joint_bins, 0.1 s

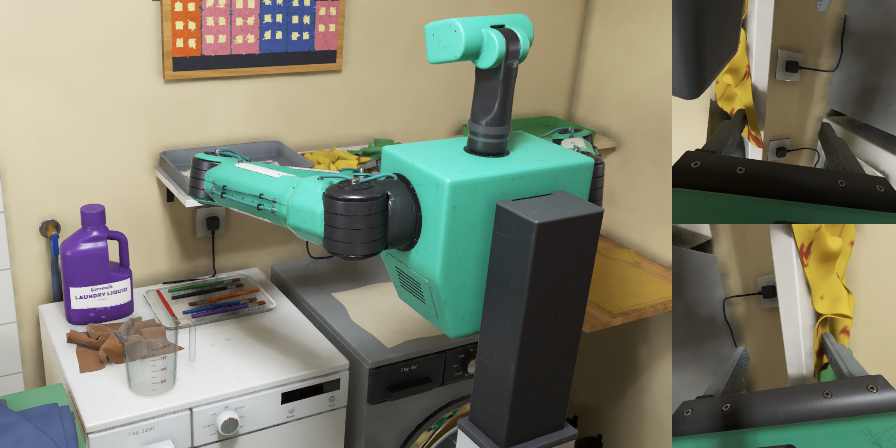R joints 82 47 -98 111 12 -55 -3, 715 -178 288, 90 14 -42, 41 5 91, 86. L joints 85 17 -102 106 13 -77 7, 670 -39 287, 90 -14 -41, -40 7 -91, 85. Torso joints 782. Base. Camera -997 898 991, 80 -46 -38, -48 -88 5

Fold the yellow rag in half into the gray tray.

127 128 128 127 127 128 128 198 128 128 128 128 128 128 128 195 128 128 128 128
